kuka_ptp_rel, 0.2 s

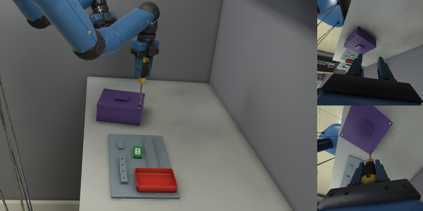R joints -27 36 72 0 -107 107, 576 35 217, 0 0 -100, 98 17 0, 31. L joints 27 32 76 39 -113 -101, 587 331 250, 13 -59 -80, 99 8 11, 44. Torso joints 842. Base. Camera -184 -1237 735, 51 76 -40, 85 -51 11

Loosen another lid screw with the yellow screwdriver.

R: PTP_REL {A1 -0.03, A2 -0.25, A3 0.06, A4 -0.13, A5 0.17, A6 -21.48}
R: GRIP(0.0)
L: PTP_REL {A1 -0.03, A2 0.12, A3 -0.28, A4 -0.04, A5 0.11, A6 -0.06}
